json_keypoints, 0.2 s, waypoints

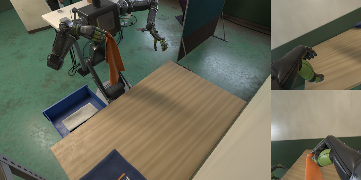R 398 -208 1318, 31 79 -53, 91 -9 41, 0, tips 14 36 124, 22 50 126, 4 47 125, -13 47 122, -27 49 109. L 478 231 1011, 42 -29 -86, -90 0 -44, 70, tips 15 -4 125, 21 -89 125, 4 -89 125, -12 -90 122, -27 -90 109. Base. Camera 1214 -682 1849, -50 42 -76, 68 73 -5
{"right": {"points": [359.9, -302.9, 1381.6, 388.6, -207.5, 1313.9, 406.8, -209.3, 1322.0], "thumb": [14.2, 35.7, 123.7], "index": [22.0, 49.8, 125.5], "middle": [3.5, 47.1, 125.4], "ring": [-12.6, 47.2, 121.6], "little": [-27.2, 49.2, 108.8]}, "left": {"points": [427.7, 265.5, 1114.3, 437.7, 231.1, 991.3, 518.3, 231.4, 1030.4], "thumb": [14.9, -4.4, 124.6], "index": [21.1, -89.2, 125.3], "middle": [3.9, -88.8, 124.7], "ring": [-12.3, -90.0, 121.5], "little": [-27.3, -89.5, 109.1]}, "base": [0.0, 0.0, 0.000]}

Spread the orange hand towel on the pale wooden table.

{"right": {"points": [360.1, -302.9, 1381.7, 388.8, -207.5, 1314.0, 407.0, -209.3, 1322.1], "thumb": [19.3, 67.6, 108.1], "index": [18.7, 29.2, 115.7], "middle": [4.7, 37.7, 120.1], "ring": [-12.6, 47.6, 121.8], "little": [-27.1, 49.3, 108.8]}, "left": {"points": [427.6, 265.6, 1114.4, 437.3, 231.2, 991.3, 518.4, 231.5, 1030.6], "thumb": [14.9, -4.5, 124.6], "index": [21.1, -89.6, 125.1], "middle": [4.0, -88.9, 124.7], "ring": [-12.3, -90.2, 121.5], "little": [-27.7, -91.7, 108.9]}, "base": [0.1, 0.0, 0.000]}
